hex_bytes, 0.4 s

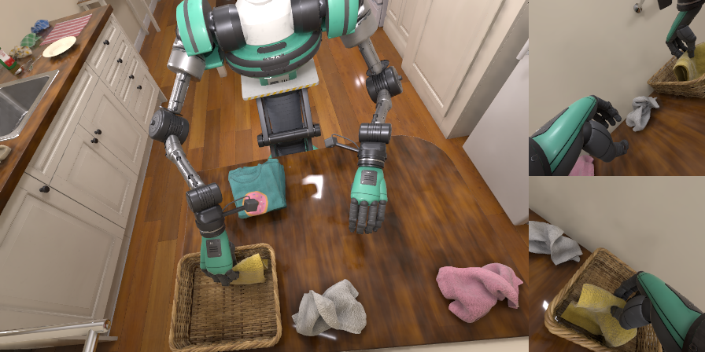R -218 661 170, -1 100 -1, 2 -1 -100, 5, tips 13 41 122, 20 61 125, 4 62 125, -13 57 122, -28 56 109. L 100 632 258, -15 87 -47, 24 49 84, 36, tips 15 -21 124, 21 -72 126, 4 -72 126, -13 -73 122, -28 -75 110. Base. Camera 1556, -17 82 55, 98 20 0

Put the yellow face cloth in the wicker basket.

80392D8AE800800800FFF800800800800800800800800800800800800800800800800800800800800800A09800800800800800800800800800800800800800800800800800800
